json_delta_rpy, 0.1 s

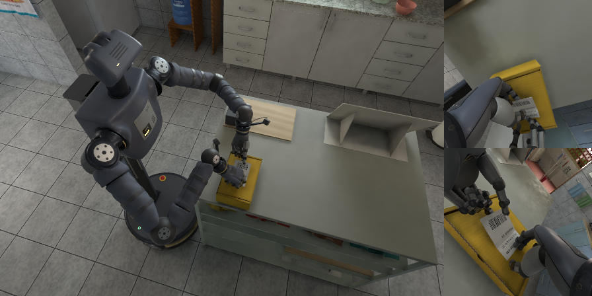R 494 -42 962, -4 -7 -100, 97 24 -5, 28, tips 15 25 124, 24 67 125, 6 69 126, -10 40 67, -22 39 60. L 517 62 984, 23 -87 -44, 19 -41 89, 9, tips 15 -30 124, 15 -66 126, 7 -43 74, -10 -40 66, -22 -39 59. Base. Camera 586 -564 2002, -15 54 -83, 96 28 1

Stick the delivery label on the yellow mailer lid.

{"right": {"grip": 0.31}, "left": {"position": {"x": -0.8, "y": 1.8, "z": 0.1}, "grip": 0.08}}
